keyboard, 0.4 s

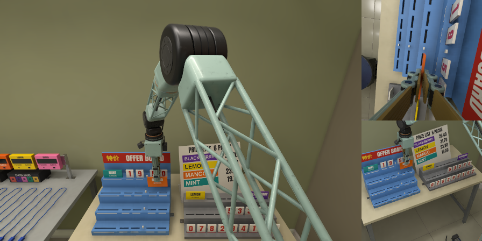R -129 601 742, 1 100 -1, 0 1 100, 4. Base. Camera 857, 0 34 94, 100 0 0

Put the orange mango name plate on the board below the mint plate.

> a95 f2 s1 x4
